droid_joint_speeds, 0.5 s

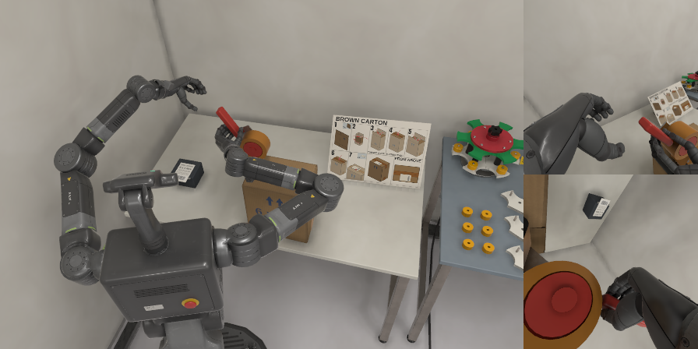R joints 77 60 -69 130 20 -65 -41, 530 -234 1216, 90 -44 5, 41 81 -42, 17, tips 14 27 124, 21 58 125, 4 60 125, -12 61 121, -28 62 110. L joints 109 10 -78 62 97 -52 33, 578 -117 1341, 3 -52 -85, -84 45 -30, 58, tips 15 -11 125, 21 -83 125, 4 -83 125, -12 -84 121, -26 -82 111. Torso joints 361. Base. Camera -660 -279 2228, 69 -2 -73, -10 -99 -7

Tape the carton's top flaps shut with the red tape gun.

[0.20, -0.29, -0.11, -0.15, 0.23, -0.31, -0.36, 0.98, 0.000, 0.000, 0.000, 0.000, 0.000, 0.000, 0.000, 0.000, 0.000, 0.000, 0.000, 0.000, 0.000, 0.000, 0.000, 0.01, 0.01, -0.01, 0.02, -0.01, 0.01, 0.02, 0.40, 0.000, 0.000, 0.000, 0.000, 0.000, 0.000, 0.000, 0.000, 0.000, 0.000, 0.000, 0.000, 0.000, 0.000, 0.000, 0.000, 0.000, 0.000, 0.000]
